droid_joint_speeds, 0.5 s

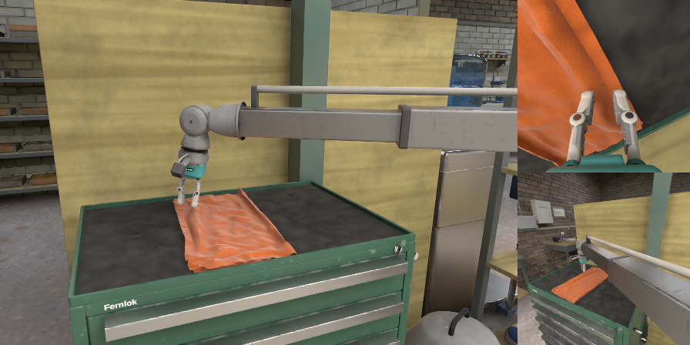R joints -43 302 304 0 -80 84, 875 758 1010, 13 12 -98, 65 74 17, 20. Torso joints 703. Camera 56 1113 1306, 80 -55 -25, -56 -83 0

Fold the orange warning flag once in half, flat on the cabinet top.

[0.10, 0.000, 0.000, 0.00, 0.41, 0.76, 0.71, 0.000]
